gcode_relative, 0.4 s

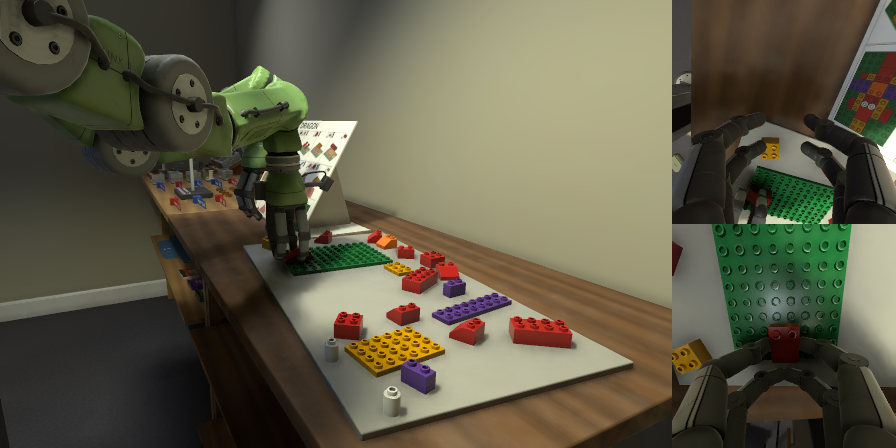R 388 158 782, 3 2 -100, -1 -100 -2, 25, tips 18 -19 145, 18 21 145, -18 5 141, -18 -5 141. L 392 338 825, 0 0 -100, 95 32 0, 42, tips 18 29 146, 18 -29 146, -18 -29 146, -18 29 146. Base. Camera 174 -596 1018, 37 90 -23, 93 -38 0

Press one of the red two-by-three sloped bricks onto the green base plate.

T1 G91 G1 X4.2 Y4.2 Z15.5 A0.0 B0.0 C0.0 S9.6
T2 G91 G1 X0.9 Y0.4 Z-0.6 A0.0 B0.0 C0.0 S42.2
